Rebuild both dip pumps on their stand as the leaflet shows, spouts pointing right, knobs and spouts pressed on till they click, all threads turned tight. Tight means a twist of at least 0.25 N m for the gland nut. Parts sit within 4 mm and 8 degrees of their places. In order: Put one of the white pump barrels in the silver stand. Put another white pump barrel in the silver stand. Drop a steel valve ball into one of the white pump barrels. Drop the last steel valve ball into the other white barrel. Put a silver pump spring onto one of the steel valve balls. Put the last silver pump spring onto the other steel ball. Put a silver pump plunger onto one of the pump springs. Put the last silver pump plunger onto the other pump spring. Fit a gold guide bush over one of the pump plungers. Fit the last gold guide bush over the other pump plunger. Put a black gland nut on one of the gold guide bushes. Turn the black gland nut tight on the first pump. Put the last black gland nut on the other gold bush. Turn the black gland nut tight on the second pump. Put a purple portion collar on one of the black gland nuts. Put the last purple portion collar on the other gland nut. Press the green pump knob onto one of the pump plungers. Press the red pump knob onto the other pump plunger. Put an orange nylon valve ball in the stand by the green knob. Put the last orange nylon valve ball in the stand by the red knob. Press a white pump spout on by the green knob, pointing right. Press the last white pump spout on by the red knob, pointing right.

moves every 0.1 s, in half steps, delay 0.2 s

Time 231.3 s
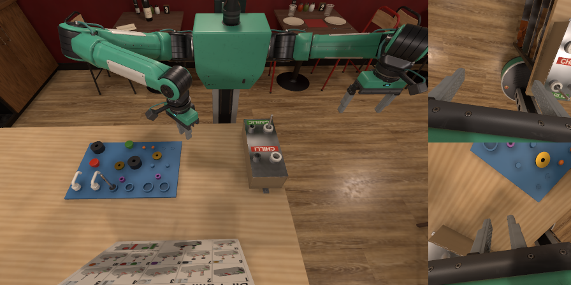C551 R466635365501600500428500570026e389574417 L616611373500600500400500501110e669591441

R391512465e457528534
R390512463501502502500
R392512464
R392514464498502501500
R392514464498504501500e476522522
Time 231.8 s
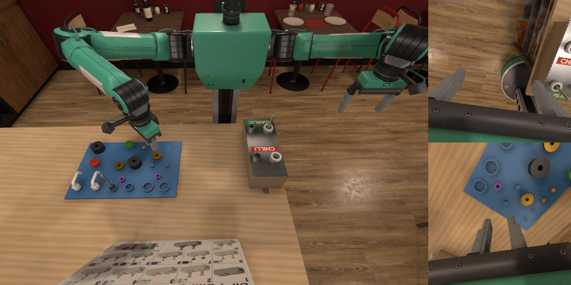C551 R438639356500600501429500571026e377582426 L616611373500600500400500501110e669591442

R393518465e481518519
R393518465e488518510
R399522467498502501500e490520506
R407522468e494518501
R422524473e498514497
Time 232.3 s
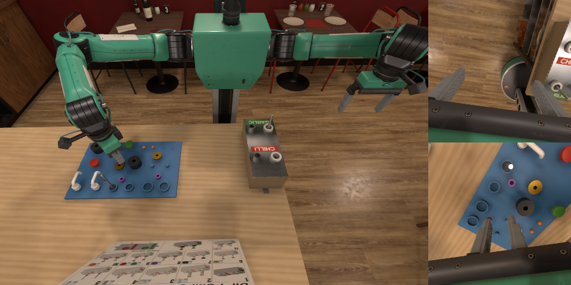C551 R410644346500600500431500572026e372587431 L616611373500600500400500501110e669591442

R440522479
R461520487500502500500
R478518495
R490510499
hold
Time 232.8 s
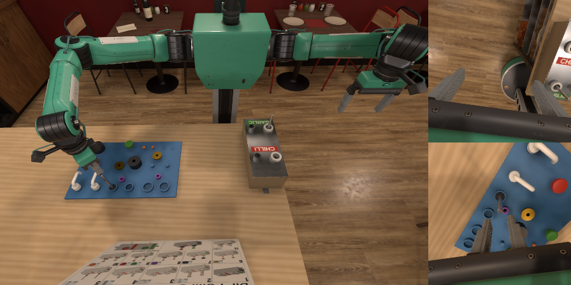C551 R396650341500600501432500573026e371591431 L616611373500600500400500501110e669591442

hold
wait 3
R504498502
hold
R504498502
hold
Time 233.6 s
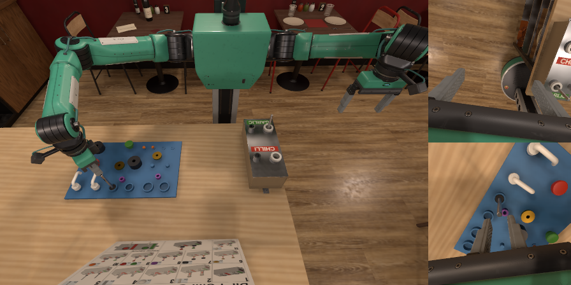C551 R396651341500600500432500573026e371591431 L616611373500600500400500501110e669591442

hold
R499522503
R498544501
R498558501
R500554500
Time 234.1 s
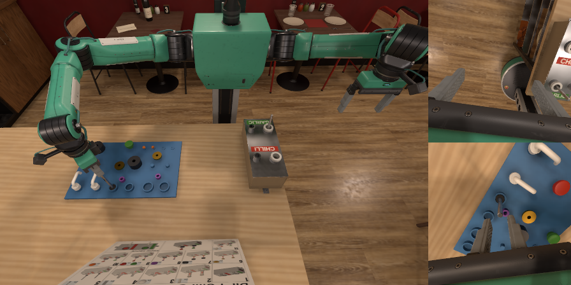C551 R396655341500600500432500573026e371592430 L616611373500600500400500501110e669591442

R499536503
R499514503
hold
R501498502
R501498502498500501474
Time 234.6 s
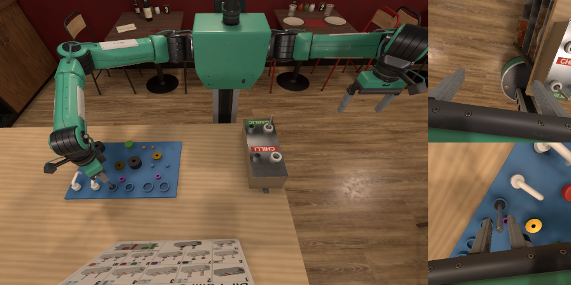C551 R396664341500600500432500573026e371595430 L616611373500600500400500501110e669591442

hold
hold
hold
R501494502
R501480502
R502460503
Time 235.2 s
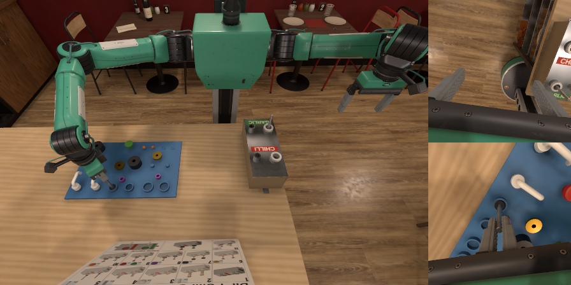C551 R396664341500600500432500573009e371595430 L616611373500600500400500501110e669591442

R512434504e508472497
R530420507
R560420509
R588438513
R603452513
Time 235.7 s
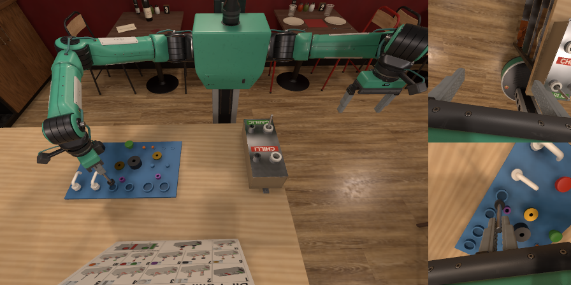C551 R402648342500600499432500573009e372589430 L616611373500600500400500501110e669591441

R606460514e532470468
R608464515e535468466
R609468516e539470464
R609474516e543474459
R611476515e547474459
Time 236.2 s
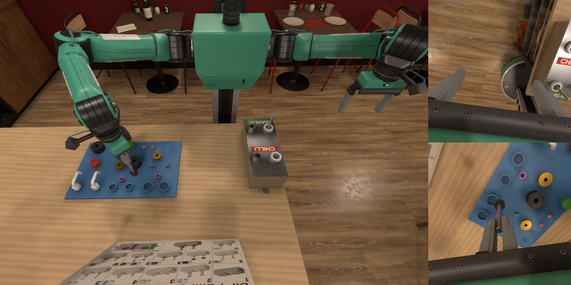C551 R430638345499600500432500573009e380582423 L616611373500600500400500501110e669591441

R611476515e551476456
R611478515e555476456
R611480515e560476456
R611482515e565476457
R609482516e569478456
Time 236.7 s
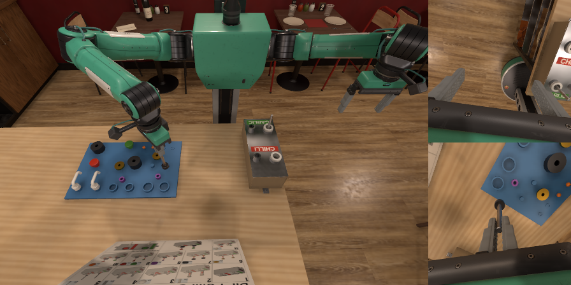C551 R459632348500600500432500573009e393575413 L616611373500600500400500501110e669591442

R611482515e573478459
R611484515e578482458
R611486515e582484461
R609488516e584484464
R609488516e588486466
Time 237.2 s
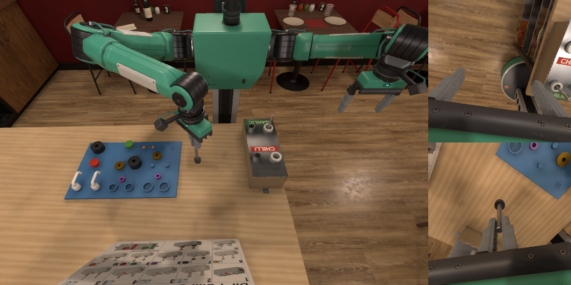C551 R489628351500600500432500573009e412569403 L616611373500600500400500501110e669591442

R609490516e594488469
R611490515
R612492517
R609494516
R609496516e601502484
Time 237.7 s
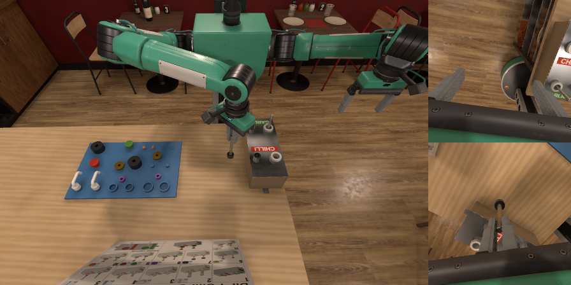C551 R519626354500600500432500573009e435565395 L617611373500600500400500501110e669591441

R609496516e607502490
R604500515e602506493
R596504513e594512495
R580510511e582516498
R561514511e566518499
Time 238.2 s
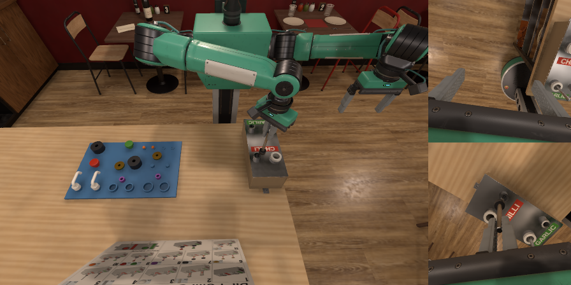C551 R547626357500600500432500573009e461566393 L617611373500600500400500501110e669591441

R540514508e544516498
R522514505e528514496
Re515510498
R499502503
hold
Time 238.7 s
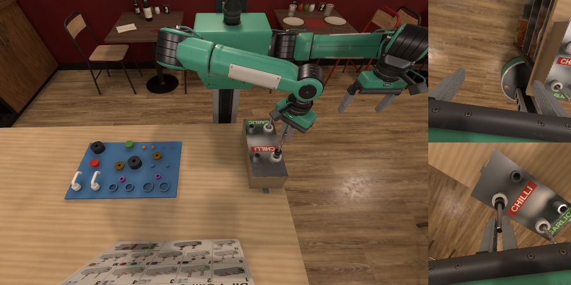C551 R557630359500600500432500573009e471569393 L616611373500600500400500501110e669591441

hold
hold
hold
R494498501
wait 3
R498510504
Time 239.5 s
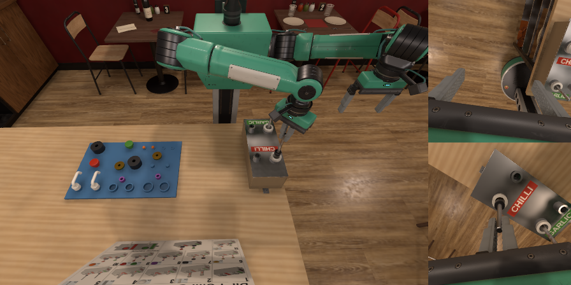C551 R557630359500600499432500573009e470569393 L616611373500600500400500501110e669591441

R498520504
R498524504
R498524504
R498534504502500499500
R497542502
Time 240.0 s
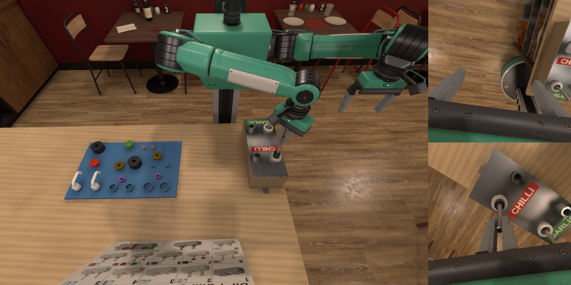C551 R557635359500600499432500573009e470571392 L617611372500600500400500501110e669591441

R497542502
R498534501
R499518503
hold
hold
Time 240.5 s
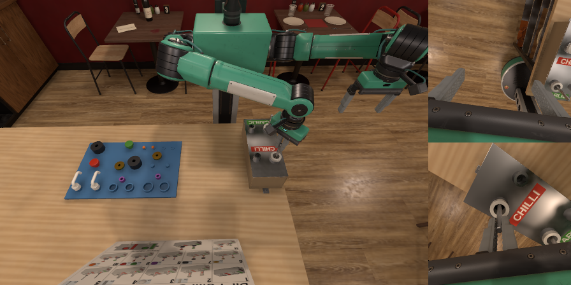C551 R557645359500600500432500573009e470576390 L616611372500600500400500501110e669591441

hold
R497498502500500500517
hold
hold
hold
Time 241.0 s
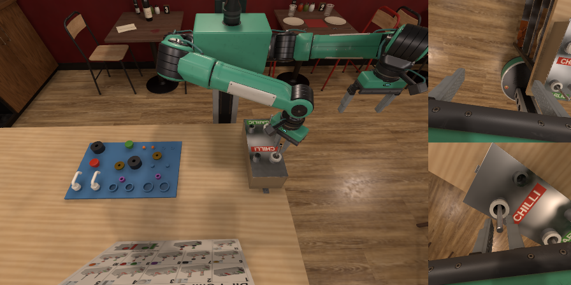C551 R557645359500600500432500573026e470576390 L617611373500600500400500501110e669591441

R498494501
R498480501
R495462503
R477442505
R453434504e461462510
R421450505
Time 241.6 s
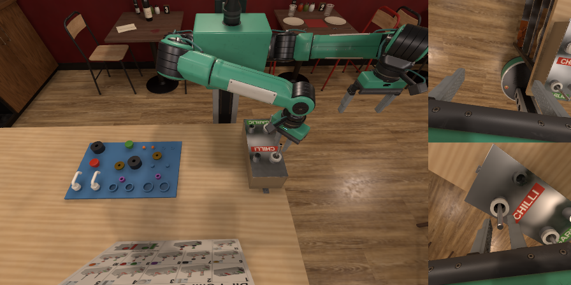C551 R556640359500600500432500573026e468572391 L617611372500600500400500501110e669591441

R395476506
R384498507
R381506506500500500531
R384512507e400500513
R386514506e403502518
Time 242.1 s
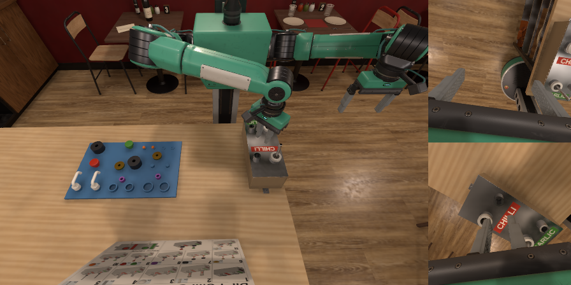C551 R533632360501600500432501573026e443567393 L616611372500600500400500501110e669591441

R386516506501500502500e405508522
R384518507e404514524
R384522507e405518529
R386522506e407520532
R386524506e411524535
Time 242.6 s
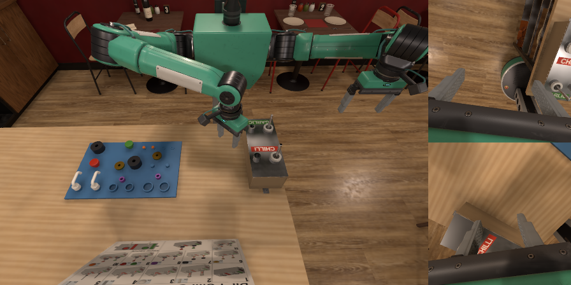C551 R504637361500600500432500573057e417569400 L617611373499600500400499501110e669591441

R387526507e414526540
R388526506e416528543
R388526506e421530547
R387528505e423532551
R388530506e429534552
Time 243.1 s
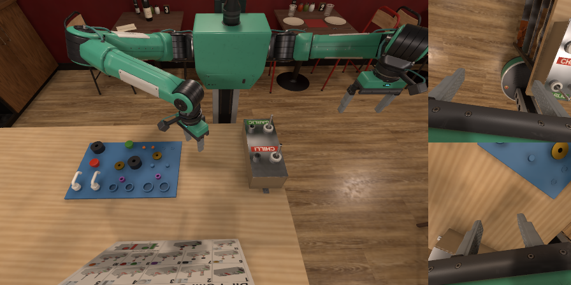C551 R475644362500600500432500573057e394575412 L616611373500600500400499501110e669591442

R388530506e432534554
R388532506e438536555
R390532505e443536557
R390534505e448538556
R393534506e452534559
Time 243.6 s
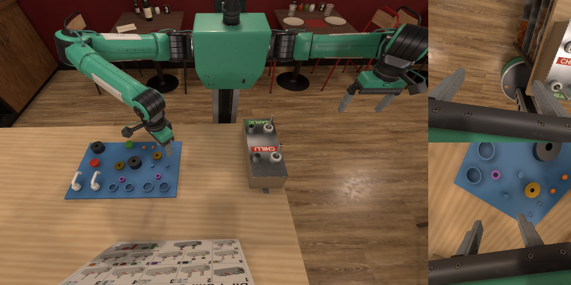C551 R445652364500600500432500573057e376584427 L616611373500600500400500501110e669591442

R391536507
R393538506
R394540505
R399542504
R408540503e479524539
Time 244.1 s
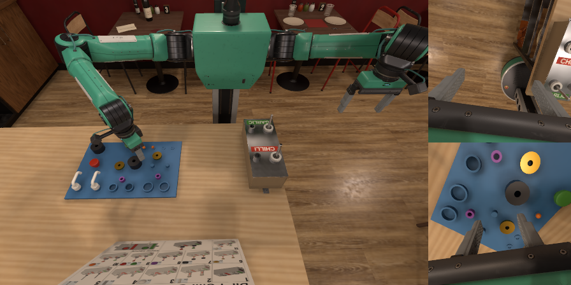C551 R417662365500600500432500573057e364595442 L616611373500600500400500501110e669591441

R425538505e486516527
R444532505
R464528503
R480522503
R492512503
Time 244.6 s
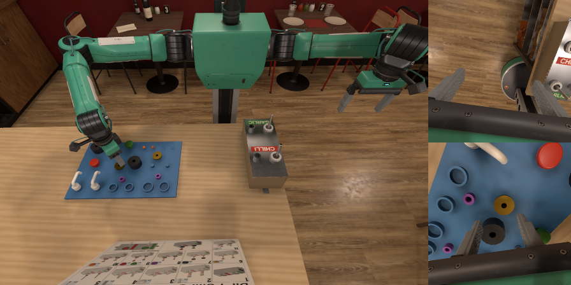C551 R397673366500600500432500573057e361600450 L616611373500600500400500501110e669591441

R497504502
hold
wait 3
R503498501
R506498501
hold
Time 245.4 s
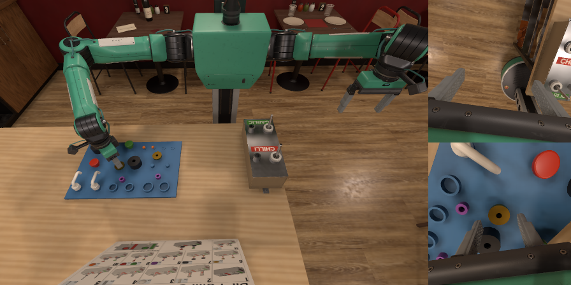C551 R395675366500600500432500573057e361600450 L616611373500600500400500501110e669591441

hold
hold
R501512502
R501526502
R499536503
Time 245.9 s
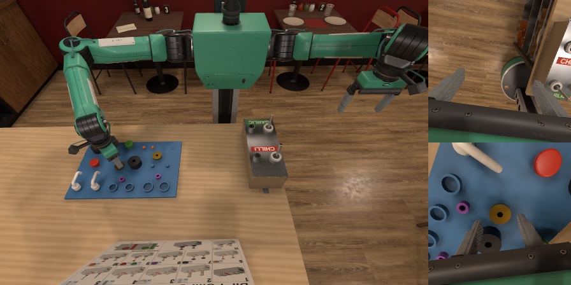C551 R396675366500600500432500573057e361600449 L616611373500600500400500501110e669591441

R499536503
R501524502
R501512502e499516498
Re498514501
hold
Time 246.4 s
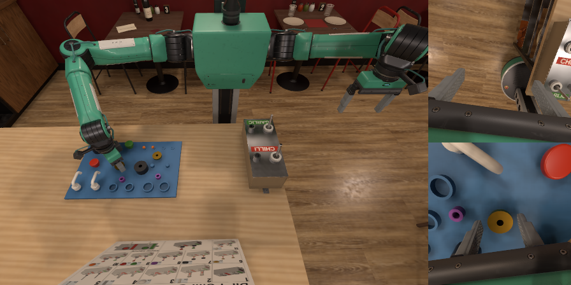C551 R396683366500600500432499573057e361603448 L616611372500600500400500501110e669591441

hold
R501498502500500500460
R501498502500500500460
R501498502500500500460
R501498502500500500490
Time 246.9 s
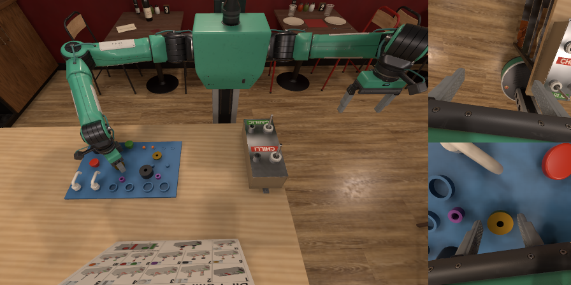C551 R396684366500600500432500573044e361604448 L616611373500600500400500501110e669591441

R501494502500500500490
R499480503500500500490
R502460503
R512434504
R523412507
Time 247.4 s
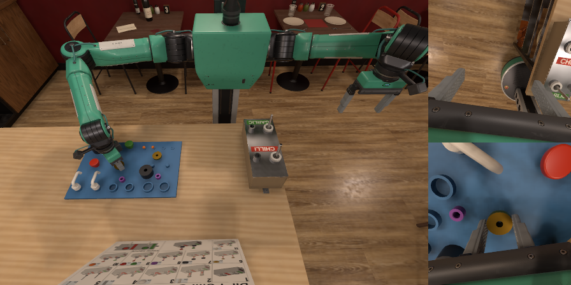C551 R396680366500600500432500573040e360603449 L616611372500600500400500501110e669591441

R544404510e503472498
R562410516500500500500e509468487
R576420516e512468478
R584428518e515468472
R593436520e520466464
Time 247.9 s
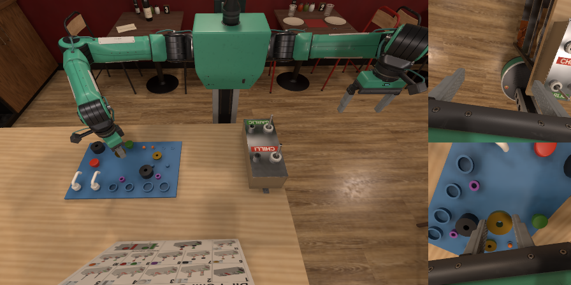C551 R408658368500600500432500573040e362597448 L616611373500600500400500501110e669591441

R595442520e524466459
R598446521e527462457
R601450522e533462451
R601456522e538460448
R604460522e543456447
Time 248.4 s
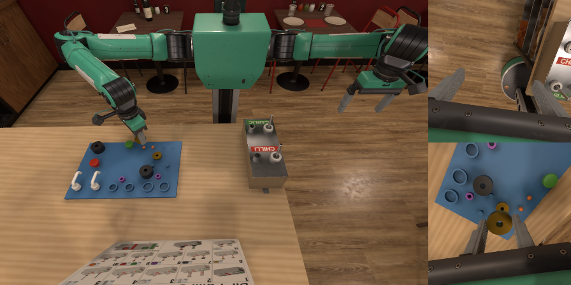C551 R433643373500600500432500573040e368588438 L616611373500600500400500501110e669591441

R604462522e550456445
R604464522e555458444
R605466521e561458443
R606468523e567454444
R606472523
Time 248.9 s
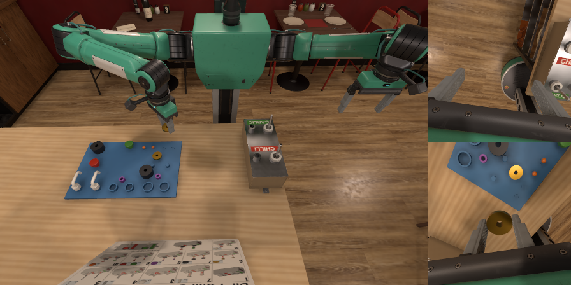C551 R461634378500600500432500573040e381576425 L616611373500600500400500501110e669591441

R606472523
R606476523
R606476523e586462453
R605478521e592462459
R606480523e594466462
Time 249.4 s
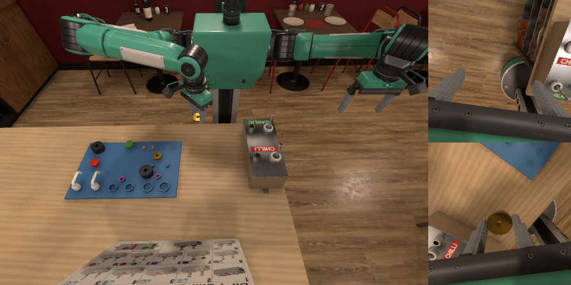C551 R489627383500600500432500573040e401566411 L616611372500600500400500501110e669591441

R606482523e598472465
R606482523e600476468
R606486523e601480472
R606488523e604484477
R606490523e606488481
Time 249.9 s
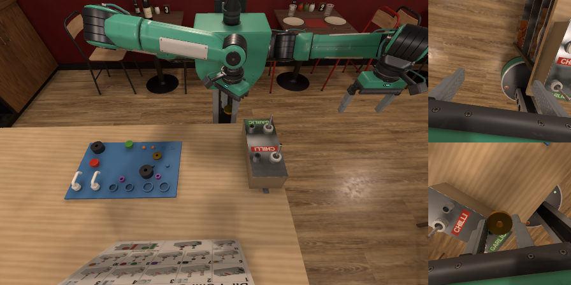C551 R518623388500600500432500573040e427557403 L617611373500600500400500501110e669591441

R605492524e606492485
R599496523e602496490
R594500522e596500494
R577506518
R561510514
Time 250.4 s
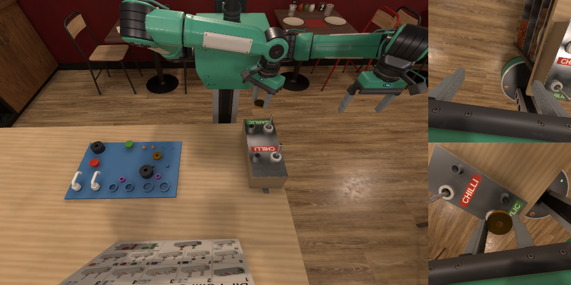C551 R545622393500600500432500573040e454555400 L617611373500600500400500501110e669591441

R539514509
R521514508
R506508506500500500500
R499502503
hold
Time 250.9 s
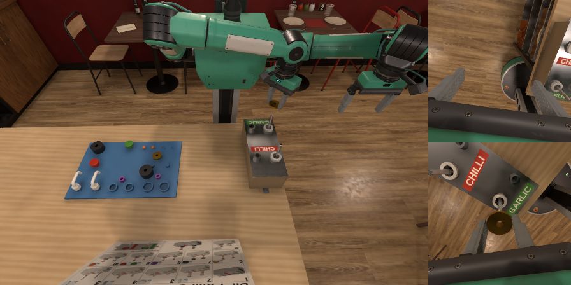C551 R555625395500600500432500573040e464557399 L616611372500600500400500501110e669591441

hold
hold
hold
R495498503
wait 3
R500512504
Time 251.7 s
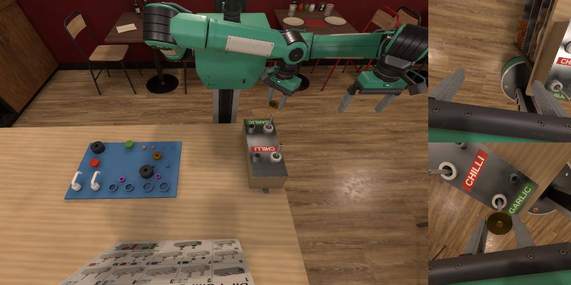C551 R555625395500600500432500573040e463557399 L616611373500600500400500501110e669591441

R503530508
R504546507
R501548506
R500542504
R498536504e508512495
